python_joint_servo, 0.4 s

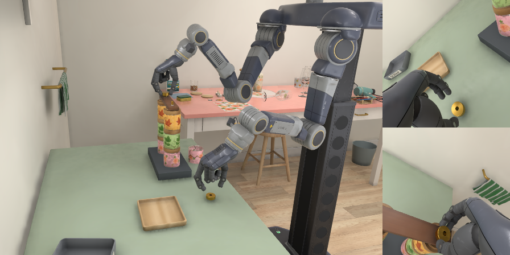R joints -31 51 12 85 -30 -100 20, 579 -64 1075, 0 0 -100, 97 -25 0, 22, tips 14 28 124, 23 64 125, 7 65 125, -10 41 57, -22 41 52. L joints -10 12 28 95 7 -70 -21, 504 269 853, 0 0 -100, -100 3 0, 41, tips 15 -19 124, 24 -75 125, 6 -75 125, -10 -41 66, -22 -39 60. Torso joints 643. Base. Camera 838 1118 1344, -28 -91 -32, -96 28 3
right.servo_j([-0.537, 0.888, 0.213, 1.486, -0.522, -1.753, 0.349])
right.gripper.move(0.022)
right.move_thumb(0.014, 0.028, 0.124)
right.move_index(0.023, 0.064, 0.125)
right.move_middle(0.007, 0.065, 0.125)
right.move_ring(-0.010, 0.041, 0.057)
right.move_little(-0.022, 0.041, 0.052)
left.servo_j([-0.182, 0.203, 0.494, 1.653, 0.127, -1.228, -0.366])
left.gripper.move(0.041)
left.move_thumb(0.015, -0.019, 0.124)
left.move_index(0.024, -0.075, 0.125)
left.move_middle(0.006, -0.075, 0.125)
left.move_ring(-0.010, -0.041, 0.066)
left.move_little(-0.022, -0.039, 0.060)
torso.move(0.643)
base.move(0.000, 0.000, 0.000)

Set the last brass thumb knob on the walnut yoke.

right.servo_j([-0.674, 1.101, 0.335, 1.066, -1.048, -1.936, 1.150])
right.gripper.move(0.007)
right.move_thumb(0.016, 0.037, 0.122)
right.move_index(0.022, 0.058, 0.124)
right.move_middle(0.006, 0.060, 0.123)
right.move_ring(-0.011, 0.043, 0.056)
right.move_little(-0.022, 0.042, 0.051)
left.gripper.move(0.042)
left.move_middle(0.006, -0.075, 0.126)
left.move_ring(-0.010, -0.040, 0.066)
left.move_little(-0.021, -0.039, 0.060)
